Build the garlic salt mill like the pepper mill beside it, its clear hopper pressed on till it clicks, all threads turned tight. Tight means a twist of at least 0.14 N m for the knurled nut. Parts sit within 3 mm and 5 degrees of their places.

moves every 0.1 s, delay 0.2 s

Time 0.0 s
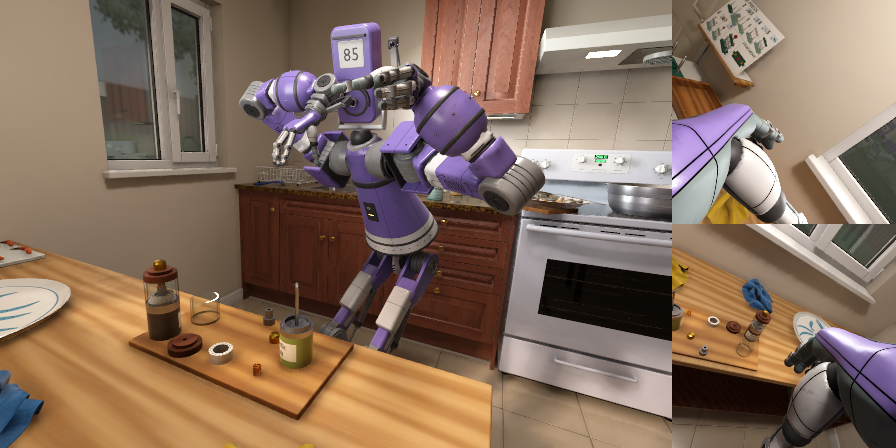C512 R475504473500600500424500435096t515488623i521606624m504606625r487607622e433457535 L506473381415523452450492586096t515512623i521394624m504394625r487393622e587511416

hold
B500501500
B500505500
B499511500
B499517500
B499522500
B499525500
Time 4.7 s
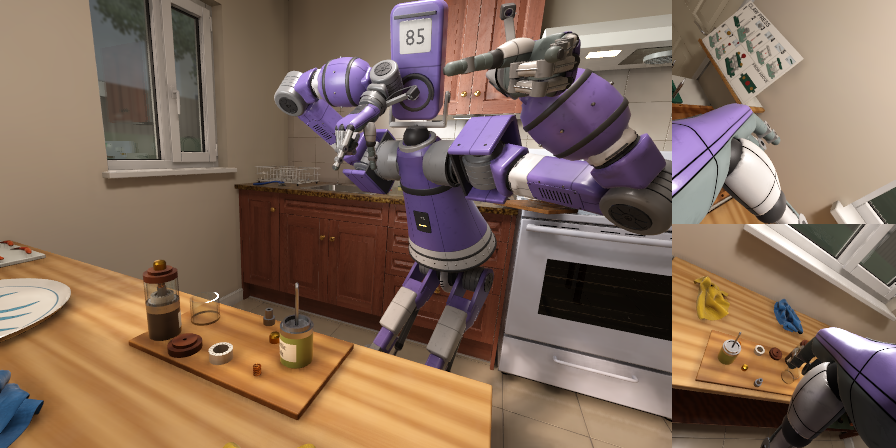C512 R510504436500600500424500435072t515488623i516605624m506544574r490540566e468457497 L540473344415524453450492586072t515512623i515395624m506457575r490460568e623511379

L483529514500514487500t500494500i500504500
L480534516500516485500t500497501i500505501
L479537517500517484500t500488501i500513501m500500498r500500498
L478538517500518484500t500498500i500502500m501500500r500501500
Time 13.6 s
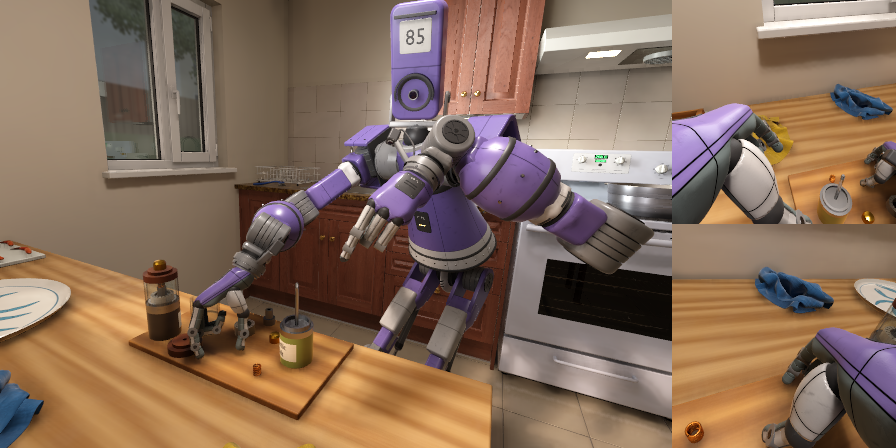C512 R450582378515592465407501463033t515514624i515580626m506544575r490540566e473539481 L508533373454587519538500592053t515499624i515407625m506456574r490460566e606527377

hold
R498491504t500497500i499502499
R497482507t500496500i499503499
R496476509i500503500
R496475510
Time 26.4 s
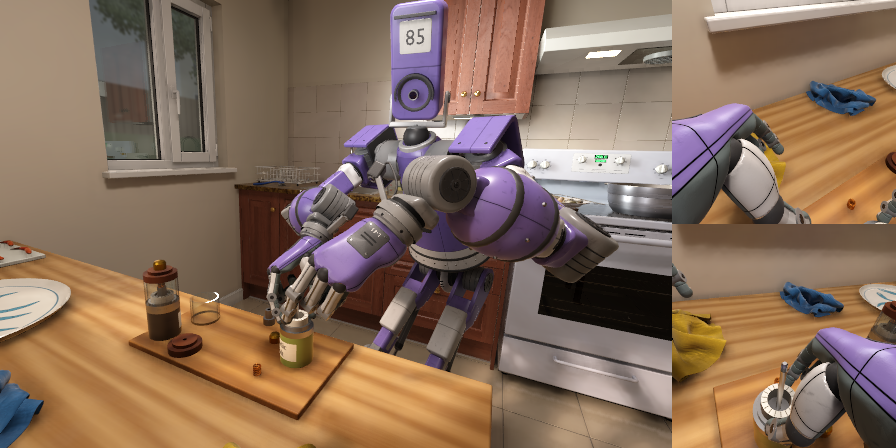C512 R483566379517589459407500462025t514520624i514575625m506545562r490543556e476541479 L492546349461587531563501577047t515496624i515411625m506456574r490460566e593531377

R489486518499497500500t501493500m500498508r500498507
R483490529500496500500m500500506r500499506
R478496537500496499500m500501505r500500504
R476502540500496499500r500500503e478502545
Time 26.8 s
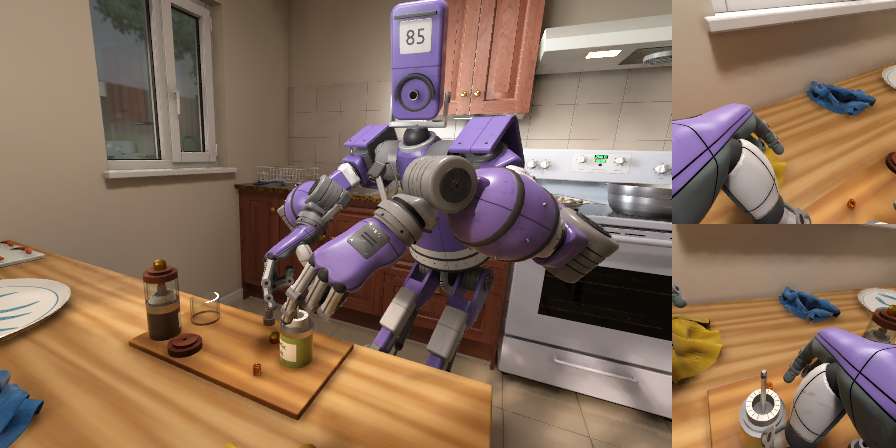C512 R479560387519589459409500458037t515511624i514583625m506543571r490541563e470541487 L492546349461587531563501577047t515496624i515411625m506456574r490460566e593531377

R474505541500496500500e479500549
R474506541499495500500
R476507539499495499500
R479508534500496499500
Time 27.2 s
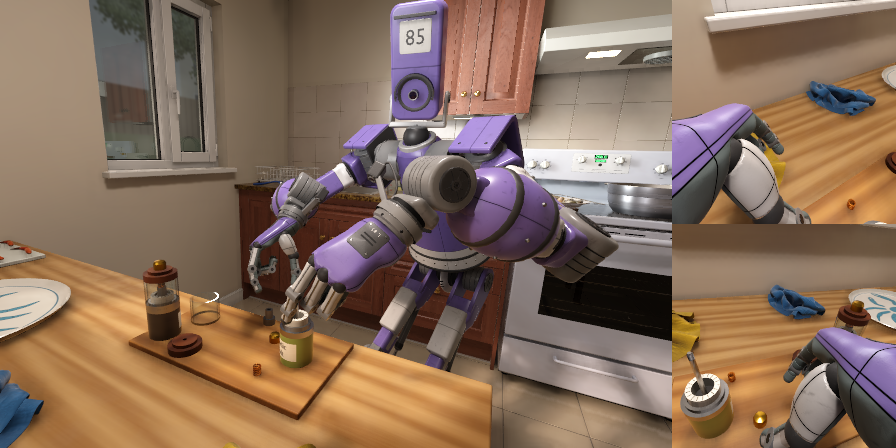C512 R468562406522589459412500453038t515510624i514583625m506544574r490541566e462542508 L492546349461587531563501577047t515496624i515411625m506456574r490460566e593531377

R485510524
R491511514500498500500
R496507506
hold
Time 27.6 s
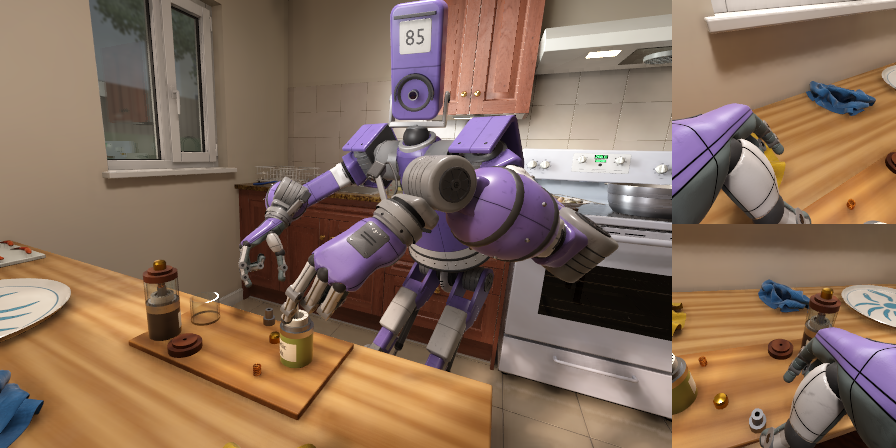C512 R462565416524588460414500449038t515510624i514583625m506544574r490541566e460542520 L492546349461587531563501577047t515496624i515411625m506456574r490460566e593531377

R500500500
hold
R500501499t500503500i501496500
R502505496t500509500i501491500
R504509492t500512500i500488500
R506513489t500511500i500488500
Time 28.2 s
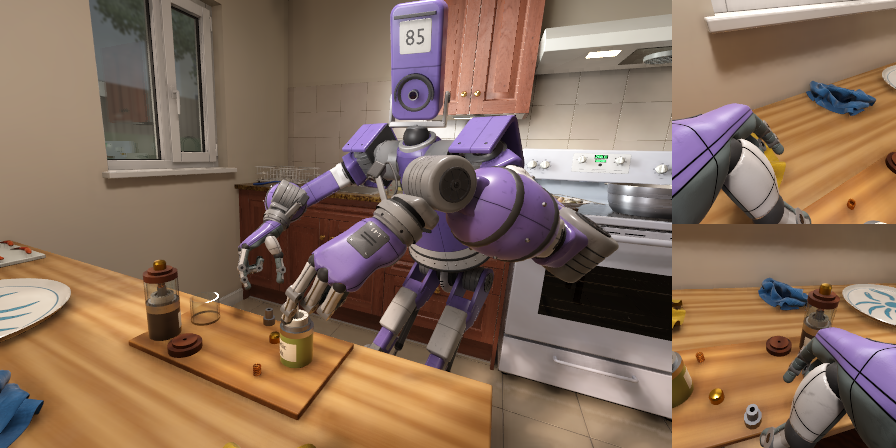C512 R461567417524588460414500448036t515511624i515581625m506544574r490541566e460542523 L492546349461587531563501577047t515496624i515411625m506456574r490460566e593531377

R506514488t500509500i500496500e504504490
R505513490t500502500i500496500
R503511493t500502500
R504512494t500499500i500499500
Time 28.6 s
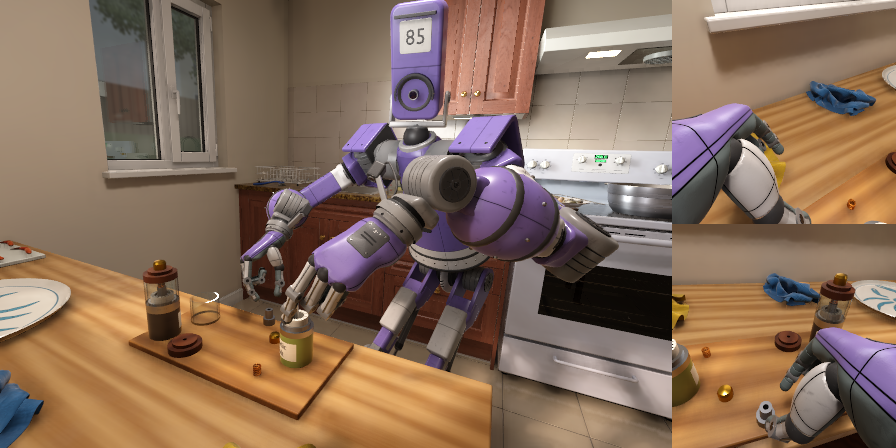C512 R463573412524588460414500448018t515524624i515570625m506544574r490541566e463545518 L492546349461587531563501577047t515496624i515411625m506456574r490460566e593531377

R503511495t501505499i501494499m500500499r500500499
R503510495t500500501i500500501m500500501r500499500
R503508496t500505499i500495499m500500499r500500499
R501505498t499500501i499502501m500500501r500500501
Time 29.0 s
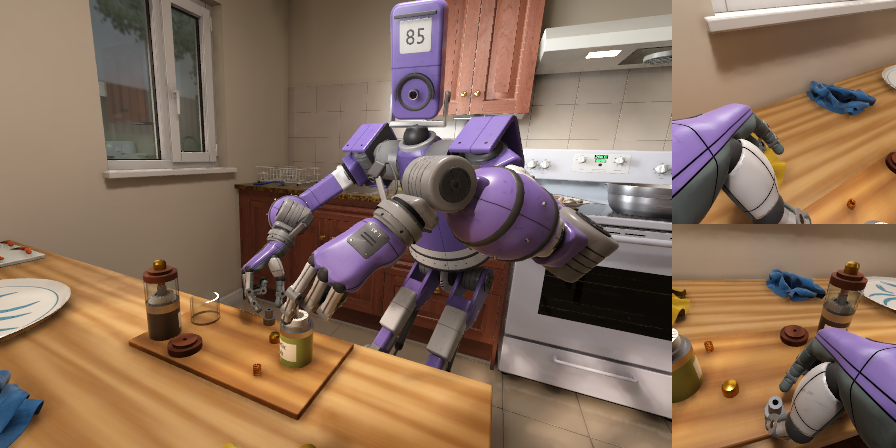C512 R465578409524588460414500448014t515526624i516566625m506544573r490540565e464548516 L492546349461587531563501577047t515496624i515411625m506456574r490460566e593531377

hold
R500500500
Rt500499500
Rt500504500i500495500
Rt500507500i500493500
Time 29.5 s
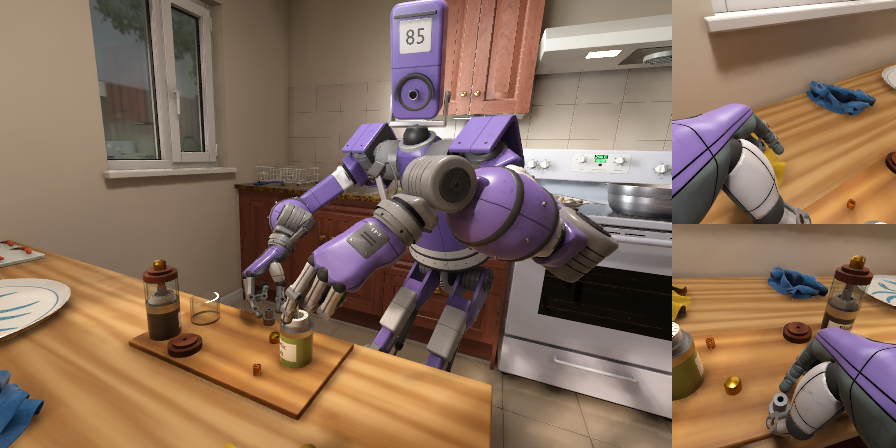C512 R465579409524588460414500448015t515526625i515568626m506544574r490540566e465548516 L492546349461587531563501577047t515496624i515411625m506456574r490460566e593531377

Rt500506500i500493500
Rt500506500i501492500
Rt500506500i501493500
Rt500501499i500497499
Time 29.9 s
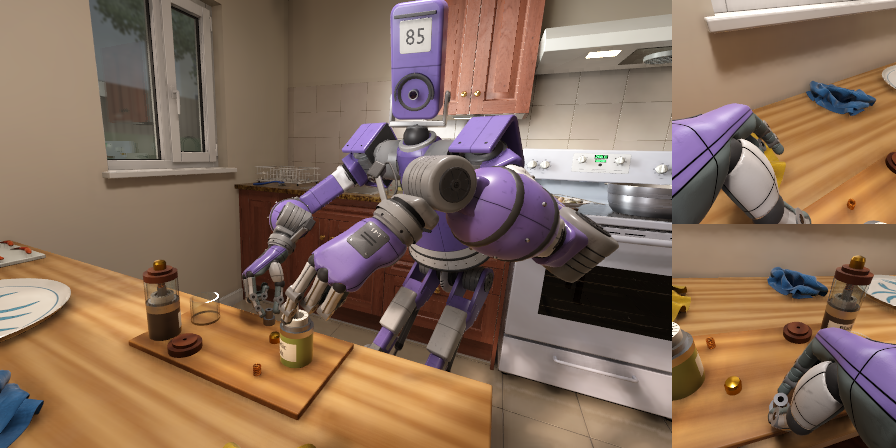C512 R465579409524588460414500448005t515532625i515561626m506544574r490540566e465548516 L492546349461587531563501577047t515496624i515411625m506456574r490460566e593531377

Rt501506497i501493497m500500499r500500499
Rt501512496i502488495m500500497r500500497
R500499500t502516495i503485495
R500491500m500500497r500500497
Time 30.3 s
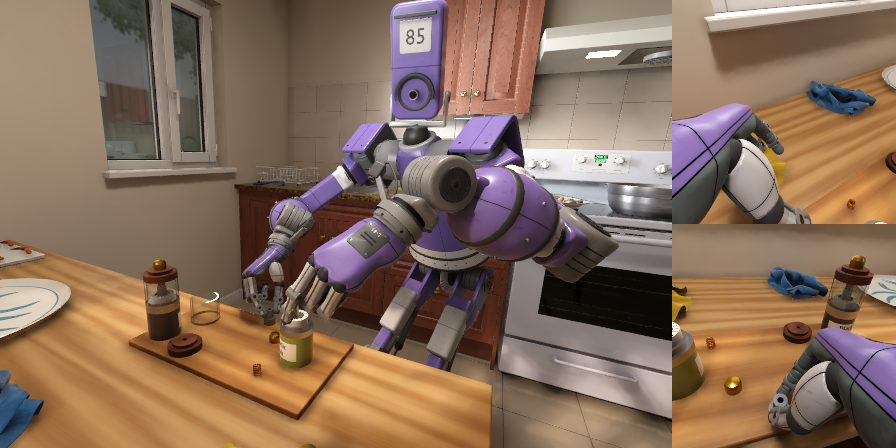C512 R465579409524588460414500448004t515532624i516559626m506544574r490540566e465548516 L492546349461587531563501577047t515496624i515411625m506456574r490460566e593531377

R500481500i502486495m500500497r500500497
R500469500m500500497
R501459498m500500497r500500497e489482490
R504455493
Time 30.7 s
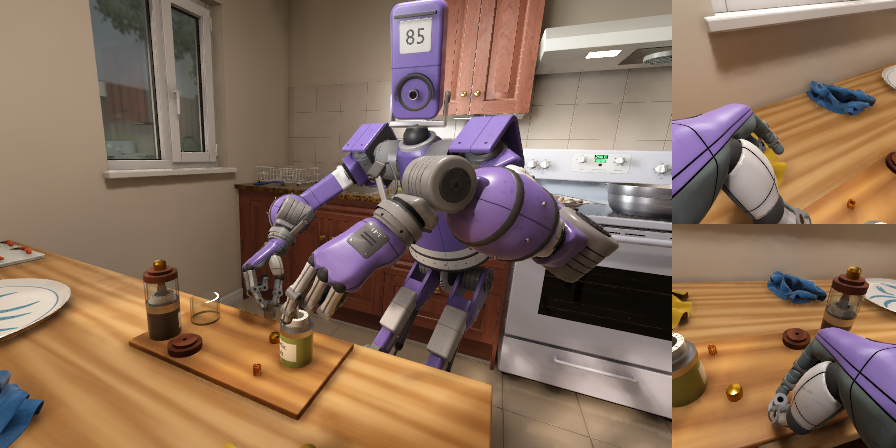C512 R465573409524588460414500448002t515534624i516558626m506544570r490540562e464547515 L492546349461587531563501577047t515496624i515411625m506456574r490460566e593531377

R508456487501499500500m500500497r500501497
R514461477
R518469468
R521476464m500500497r500501498e508485457
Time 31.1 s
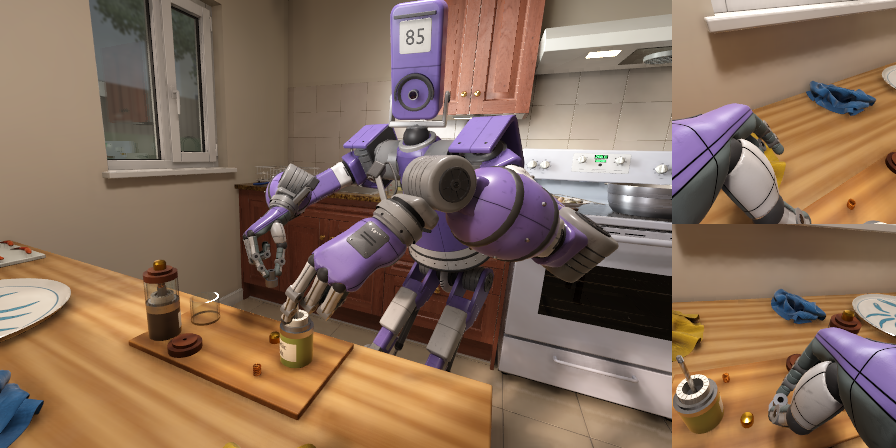C512 R468554405524589460415500448002t515533624i516558626m506544567r490541559e460539508 L492546349461587531563501577047t515496624i515411625m506456574r490460566e593531377

R523478462e511483457
R522482465e514485461
R520485468e515487466
R515494476500499500500
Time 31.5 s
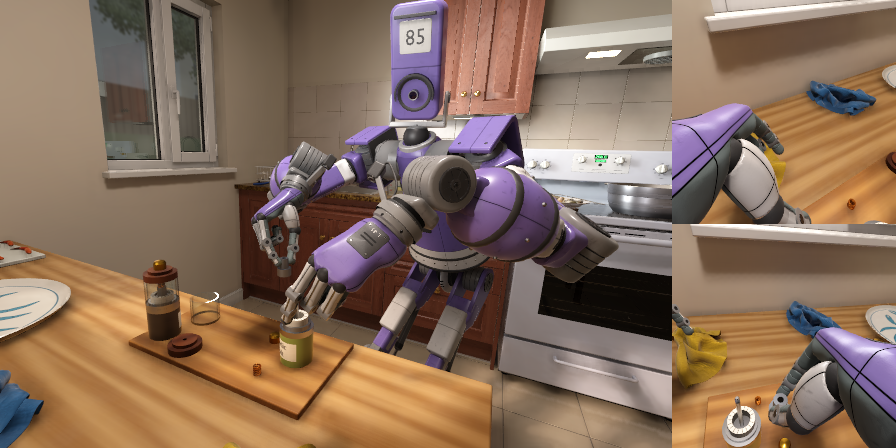C512 R478542387525589461415501447003t515533624i516558626m507544564r490542556e465531485 L492546349461587531563501577047t515496624i515411625m506456574r490460566e593531377

R510500483
R505502492
hold
hold
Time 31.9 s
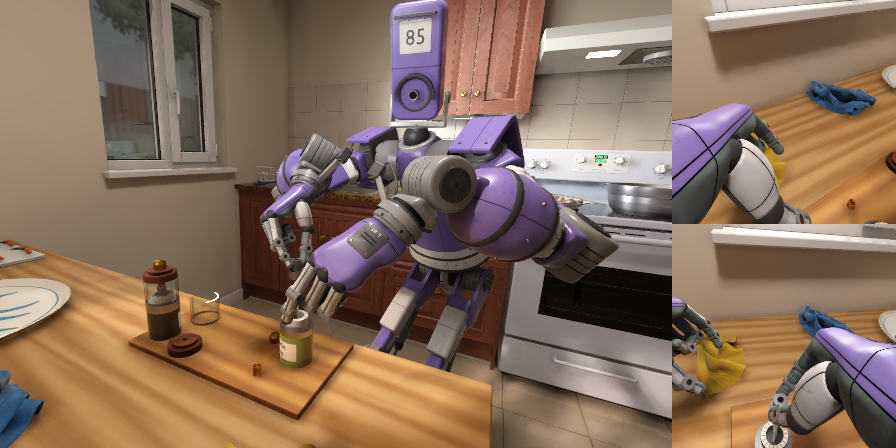C512 R483541379525589462415501447003t515533624i516558626m507544564r490542556e470529477 L492546349461587531563501577047t515496624i515411625m506456574r490460566e593531377

hold
R499500500500500501500
R498501500
R499504500500500501500
R500508500
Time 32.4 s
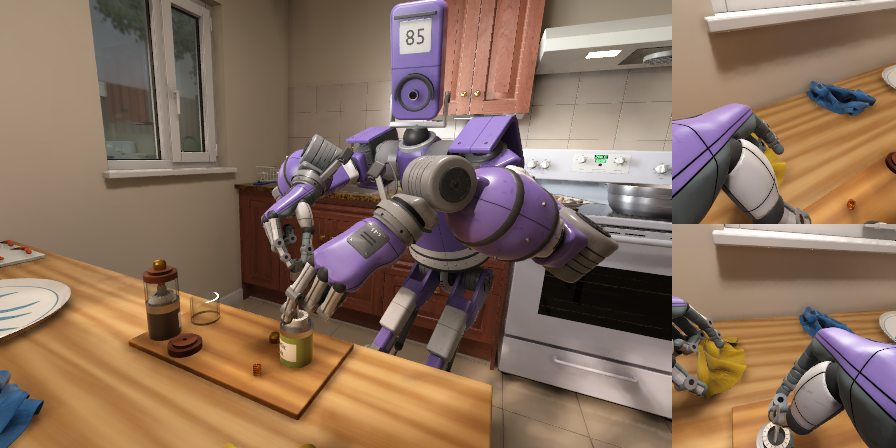C512 R483541379524589461415500447003t515533624i516558626m507544564r490542556e470529477 L492546349461587531563501577047t515496624i515411625m506456574r490460566e593531377

R500509500
R500511500
R500514500
R500517500
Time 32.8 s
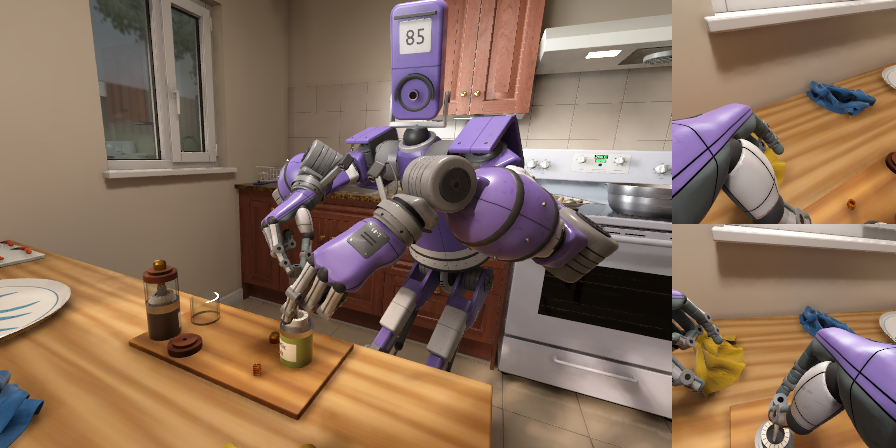C512 R483544379524589461415499447003t515533624i516558626m507544564r490542556e470530478 L492546349461587531563501577047t515496624i515411625m506456574r490460566e593531377

R500518500
R500517500
R500516500e500506504
R499513500e500504504
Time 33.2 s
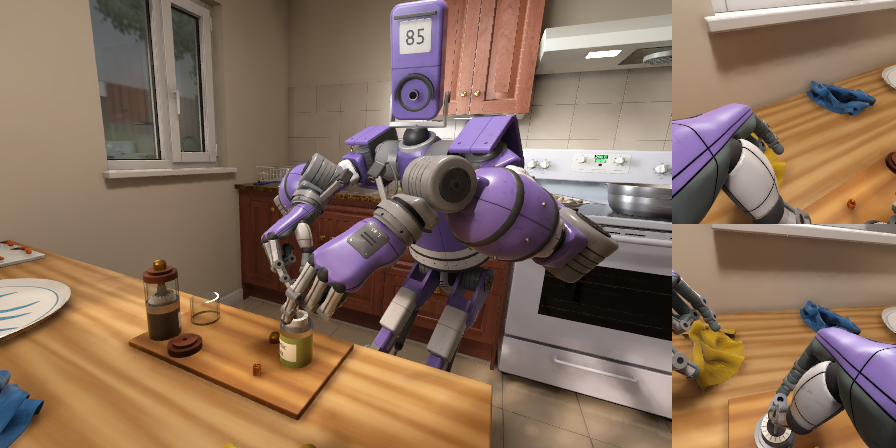C512 R483551379524589461415499447003t516533624i516558626m507544564r490542556e471534479 L492546349461587531563501577047t515496624i515411625m506456574r490460566e593531377

R499508500e500502502
hold
hold
hold
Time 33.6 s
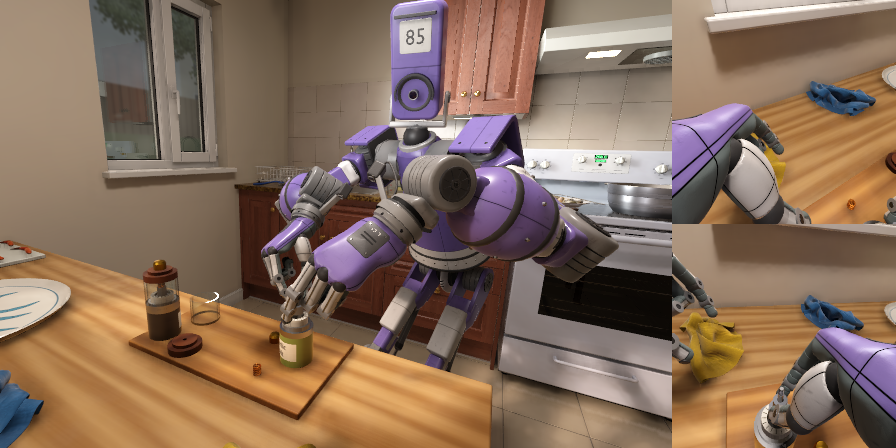C512 R482557379524589461415499447003t516533624i516558626m507544564r490542556e471536481 L492546349461587531563501577047t515496624i515411625m506456574r490460566e593531377

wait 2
R501500501
R501502501
R500505500501500500500
R500506500
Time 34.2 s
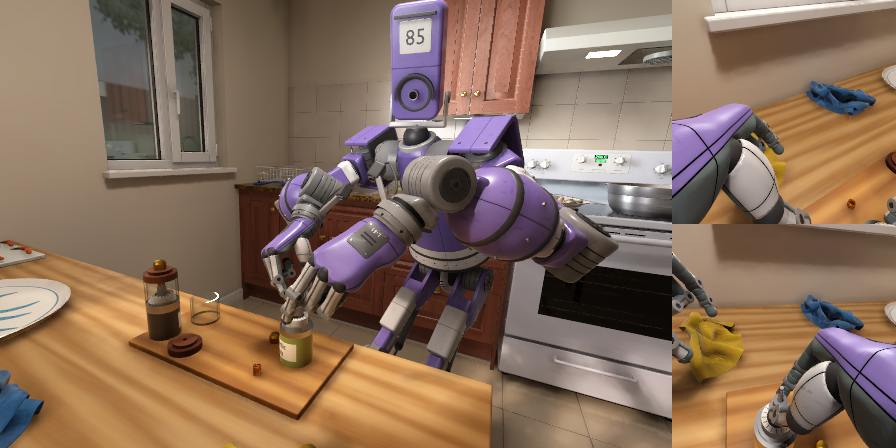C512 R483557379524589461415499447003t516533624i516558626m507544564r490542556e471536481 L492546349461587531563501577047t515496624i515411625m506456574r490460566e593531377

R501506500
R500506500
R500505500
R500505500
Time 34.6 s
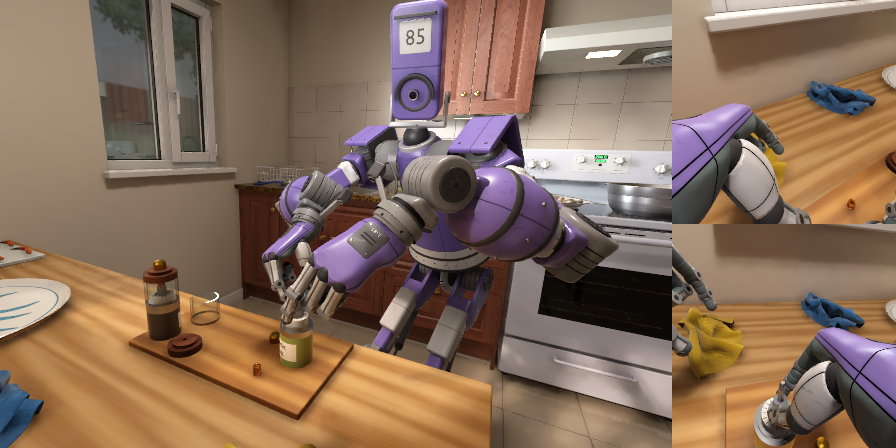C512 R483560379524589462415500447003t516533624i516558626m507544564r490542556e472538481 L492546349461587531563501577047t515496624i515411625m506456574r490460566e593531377

R500506500
R500505500
R500503500
hold
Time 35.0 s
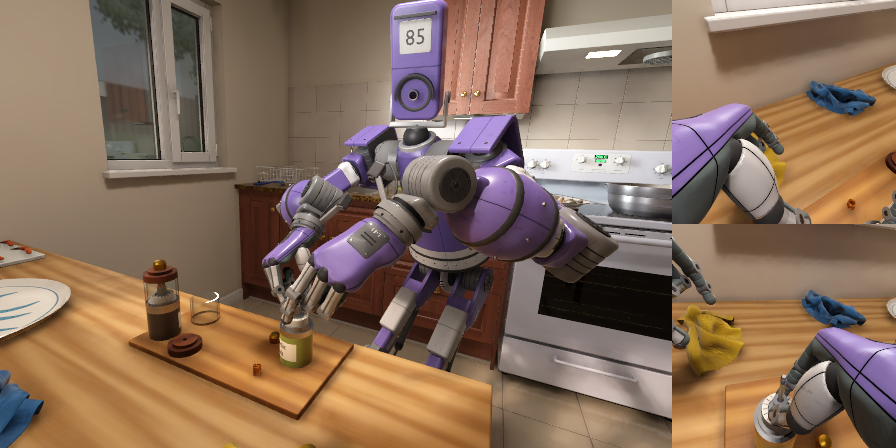C512 R483562379524589462415500447003t516533624i516558626m507544564r490542556e472539481 L492546349461587531563501577047t515496624i515411625m506456574r490460566e593531377

hold
Rt500507498i501493498
Rt499500500i500499500
Rt500499500i500501500
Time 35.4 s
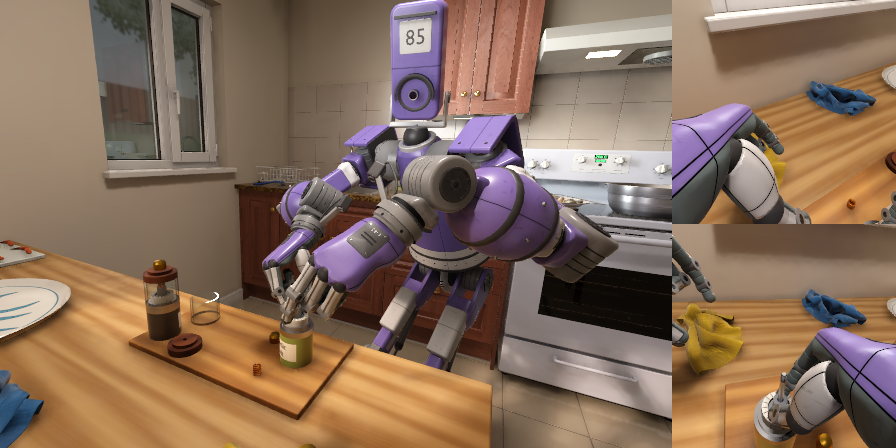C512 R483562379524589462415500447002t516533624i516558626m507544564r490542556e472539482 L492546349461587531563501577047t515496624i515411625m506456574r490460566e593531377

Rt500498500i500501500
R500502500t500498500i500502500
R500501500t500497500i500503500
R499495502500499500500t499491500i499511500m500500502r500499504
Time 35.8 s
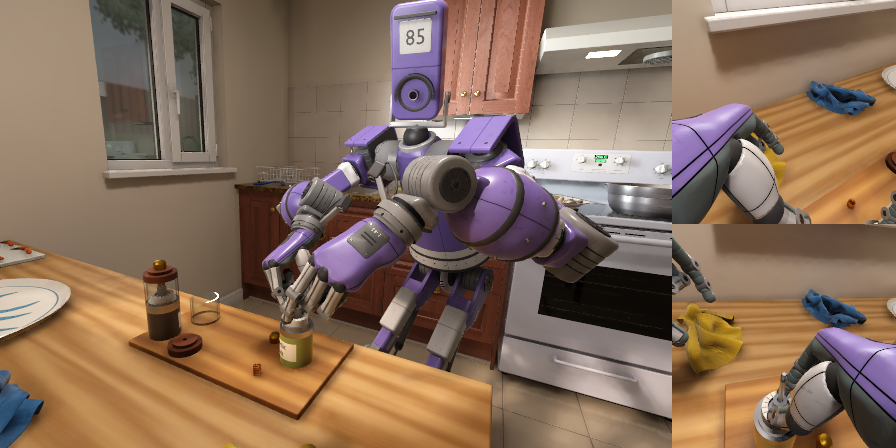C512 R483562379524589462415500447005t516532624i516559626m507544564r490542556e472539482 L492546349461587531563501577047t515496624i515411625m506456574r490460566e593531377

R496488503499496499500t498487500i499515499m500499507r500499505
R492480504498492499500t499492500i499511499r500499505
R488478505498489498500t500497500i500504500m500500504r500499505
R480489500498487497500t500501500i500499500m500500505r500499505
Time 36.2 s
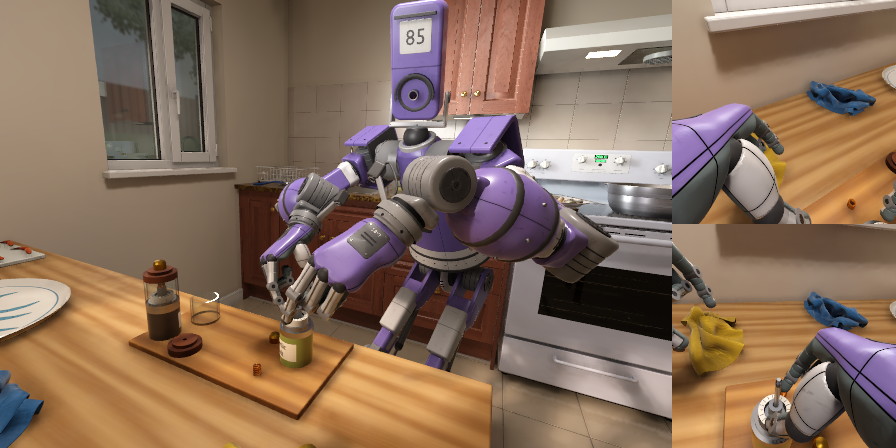C512 R482559380526589462418500443020t515522624i515571625m507543568r490541560e471538482 L492546349461587531563501577047t515496624i515411625m506456574r490460566e593531377

R473504495498485497500
R469517490497486498500t500501500
R468525488497488498500i500499500
R471529488498489498500
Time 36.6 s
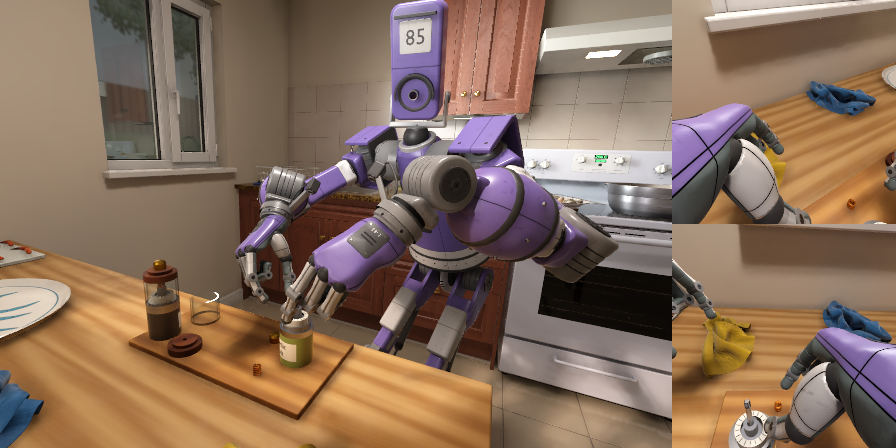C512 R472556379537587466431501427021t515522624i515572625m507543573r490540566e466535487 L492546349461587531563501577047t515496624i515411625m506456574r490460566e593531377

R475528489498490498500
R483523492498492499500
R490517496499494500500
R496509498
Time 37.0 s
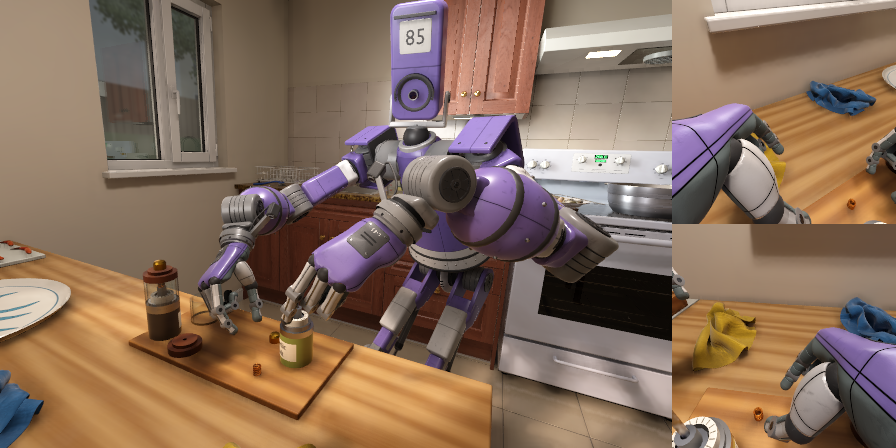C512 R461568375545584470444501417020t515522624i515571625m507543574r490540566e468535483 L492546349461587531563501578047t515496624i515411625m506456574r490460566e593531377

R500503499
hold
R500501501500500500500
hold
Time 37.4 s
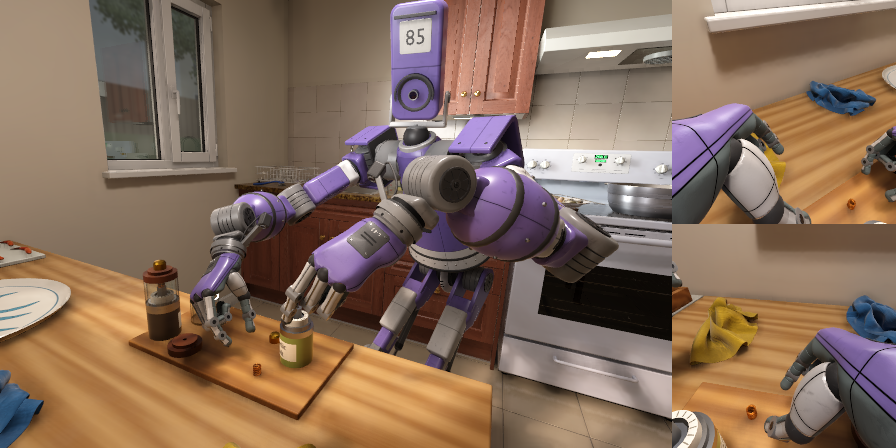C512 R459572374546584472448500415020t515522624i515571625m507543574r490540566e470535480 L492546349461587531563501577047t515496624i515411625m506456574r490460566e593531377

R500500500
R501501499t500503500i500498500
R505505495t500505500i500496500
R510510492
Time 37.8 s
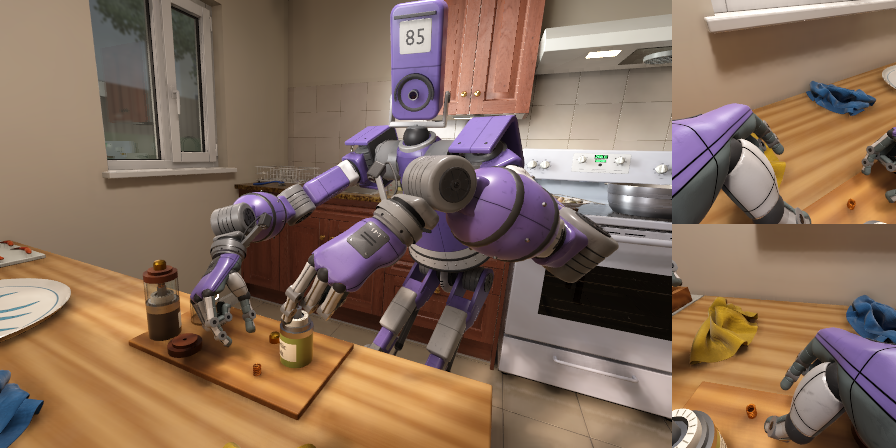C512 R459572374546584472448500415019t515523624i515571625m507543574r490540566e470535480 L492546349461587531563501577047t515496624i515411625m506456574r490460566e593531377

R513513491
R513514491t500507499i501493499m500500498r500500498
R511514492t500501500i500499500m500501500r500500501
R508513494t500506499i500495499m500500499r500500499e506501494
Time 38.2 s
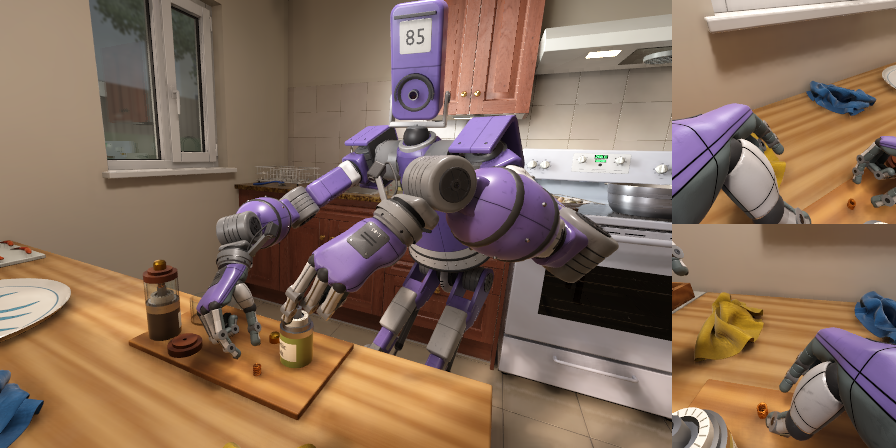C512 R464576371546584472448500415013t515527624i515568625m507543574r490540566e473536478 L492546349461587531563501577047t515496624i515411625m506456574r490460566e593531377

R507512495t499497501i499502501m499500502r500500501
R506510496t500497500
hold
R501502499t500498500i500501500
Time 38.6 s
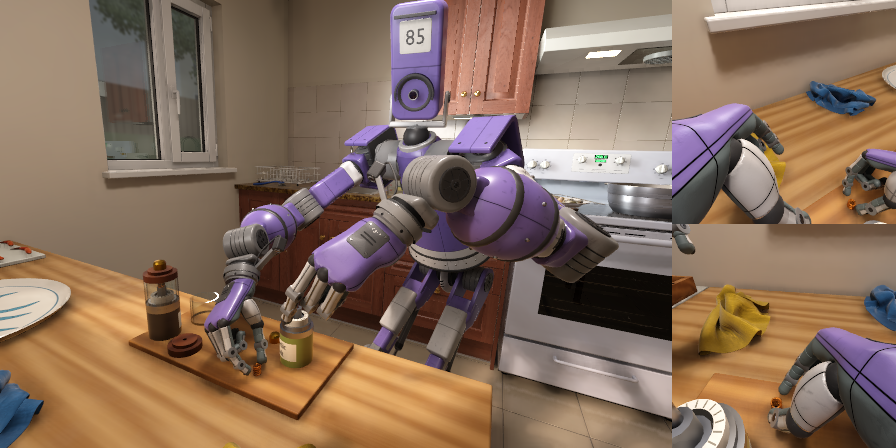C512 R467582368546584472448500415009t515530624i515565625m506543574r490540565e476537475 L492546349461587531563501577047t515496624i515411625m506456574r490460566e593531377

R500500500
hold
Rt500503500i500496500
Rt500506500i500495500
R500500500500499500500i500494500
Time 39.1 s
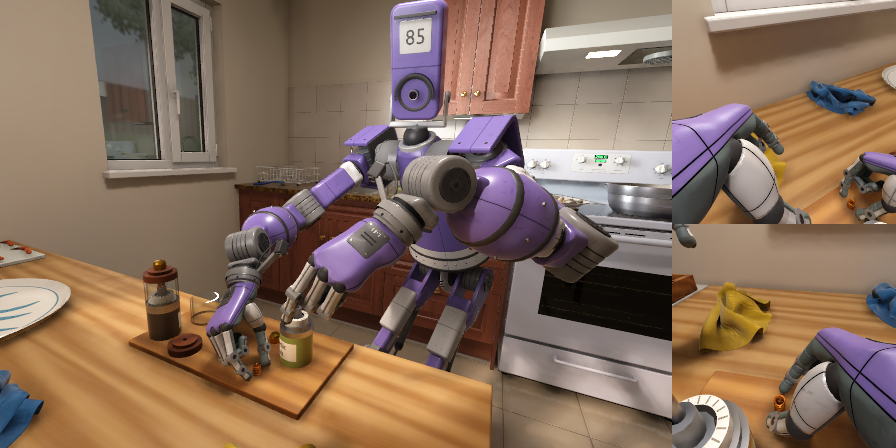C512 R468583368546584472448500415012t515527624i515566626m506543575r490540566e477537475 L492546349461587531563501577047t515496624i515411625m506456574r490460566e593531377

Rt500505500i501494500
R500500500t500504500i501494500
Rt500504500i501494500
Rt500501499i500497499
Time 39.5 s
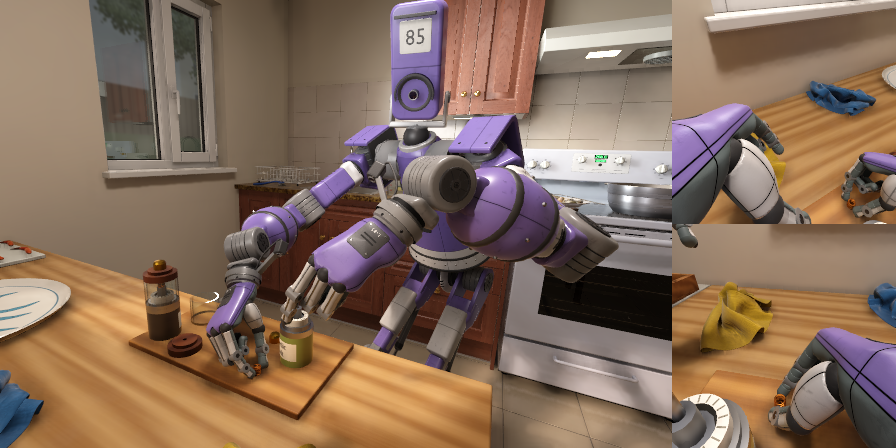C512 R468583368546584472448500414004t515533624i516560626m506543575r490540566e477537474 L492546349461587531563501577047t515496624i515411625m506456574r490460566e593531377

Rt501506498i501494498m500500498r500500499
R500500500t501510497i501490496m501500497r500500497
R500494500t501512496i501489496
R500485500500501500500t501512496m500500497r500500497
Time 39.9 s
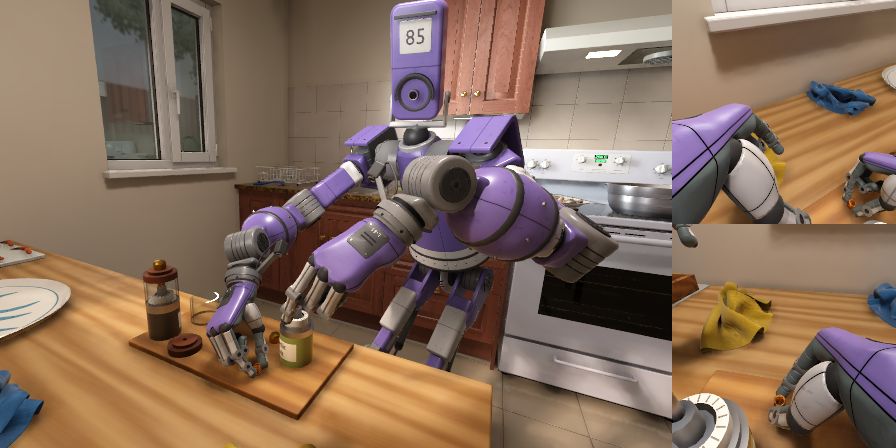C512 R468583368546584472448500414002t515533624i516558626m506543574r490540565e477537474 L492546349461587531563501577047t515496624i515411625m506456574r490460566e593531377

R500474500500502500500i502489496m500500497r500500497
R500466501500502500500m500500497
R500460501500502500500t502511497m500500497r500500497
R501458500500502500500
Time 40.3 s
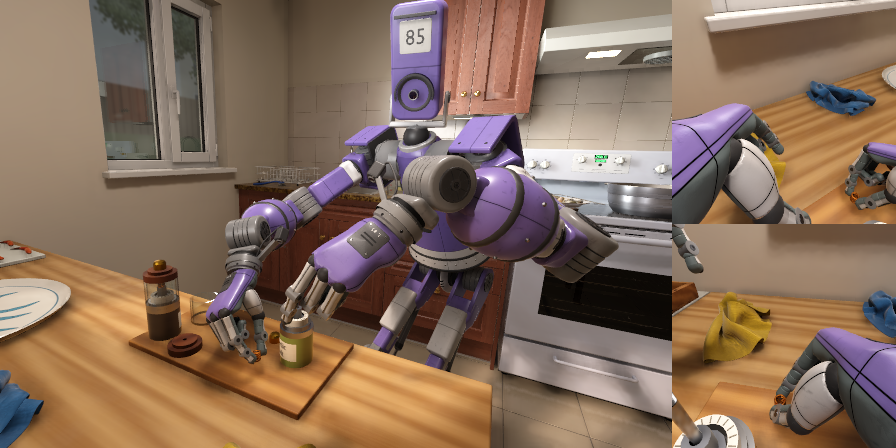C512 R468575368546584471447500415001t515535624i516557625m506543570r490540561e475536476 L492546349461587531563501577047t515496624i515411625m506456574r490460566e593531377

R502457501500502500500m500500497r500501497e488482502
R506458504500502500500e488482504
R513463510500503500500m500500497r500501498
R520469515500503500500
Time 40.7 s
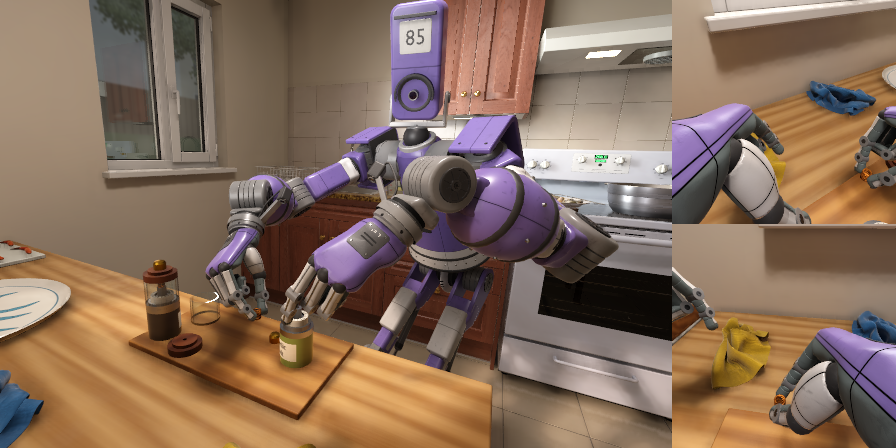C512 R468556368544584469444500417001t515535624i516557625m506544567r490541558e470530477 L492546349461587531563501577047t515496624i515411625m506456574r490460566e593531377

R525481520m500500497r500501499
R527489521500502499500
R521498516
R513504510501501500500m500501499r500501499
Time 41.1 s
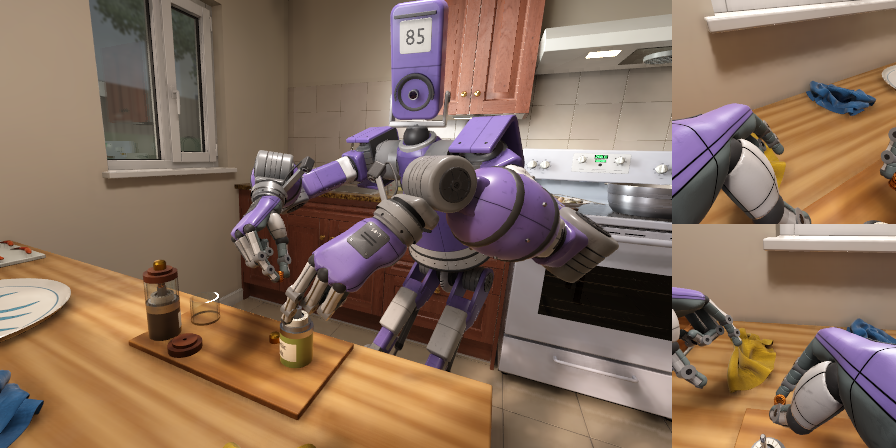C512 R478545375543584467441499420001t515535624i516557625m507544564r490542557e465527482 L492546349461587531563501577047t515496624i515411625m506456574r490460566e593531377

R506505504501500500500
R502502501
hold
hold
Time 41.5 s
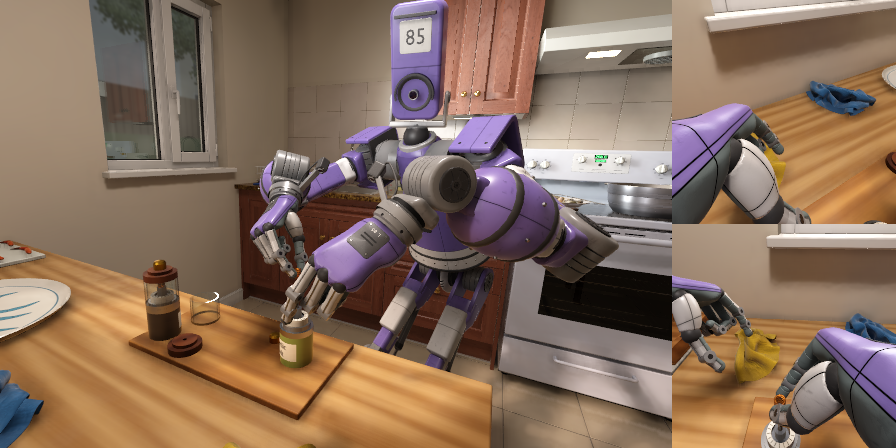C512 R483545379543584467439500421001t515535624i516557625m507545563r490543556e465530485 L492546349461587531563501577047t515496624i515411625m506456574r490460566e593531377

hold
R500500499
R500501498
R499503499
R500505500
R500506500
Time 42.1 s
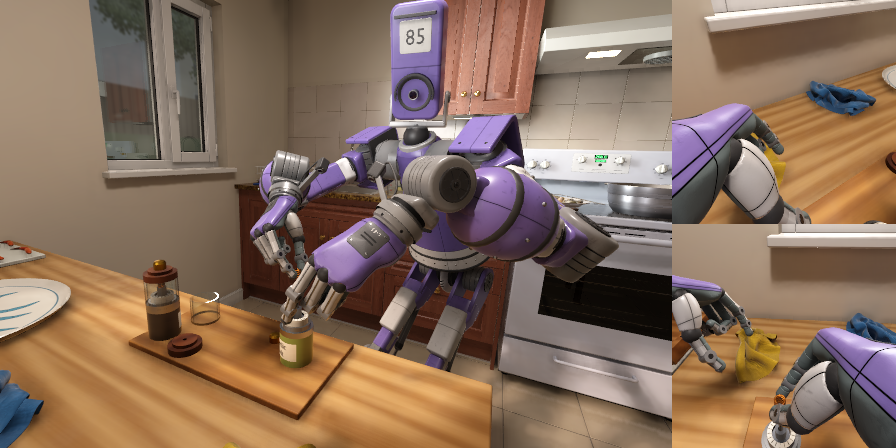C512 R483546379543584467439500421001t515535624i516557625m507545563r490543556e465530485 L492546349461587531563501577047t515496624i515411625m506456574r490460566e593531377

R500506500
R500506500
R500506500
R500505500
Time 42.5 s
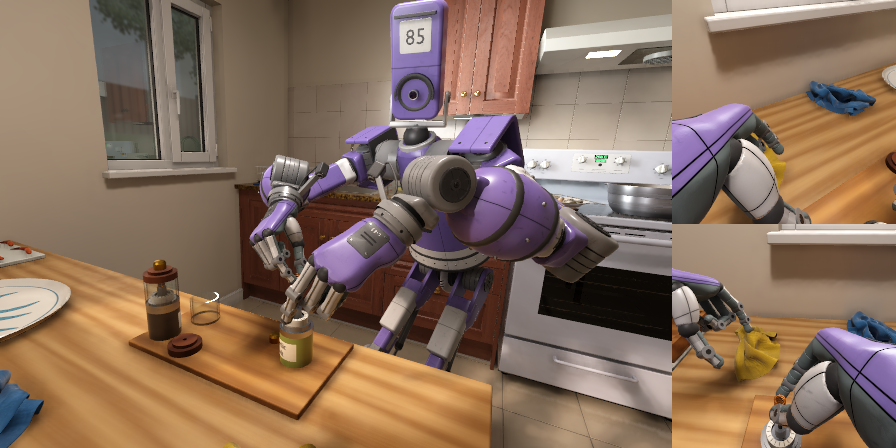C512 R483548379543584467439500421001t515535624i516557625m507545563r490543556e465532486 L492546349461587531563501577047t515496624i515411625m506456574r490460566e593531377

R500505500
R500505500
R500506500t503512496
R500506500
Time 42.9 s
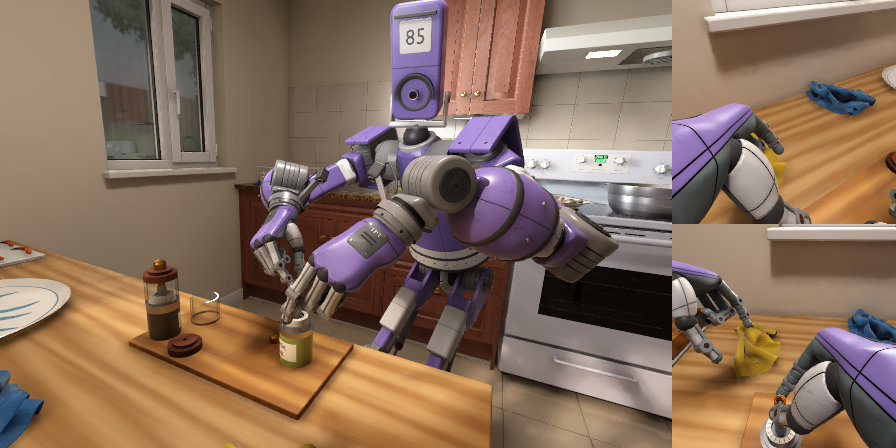C512 R483551379543584467439500421001t515535624i516557625m507545563r490543556e466533486 L492546349461587531563501577047t515496624i515411625m506456574r490460566e593531377

R500506500
R500505500
R500505500e498500502
R500506500
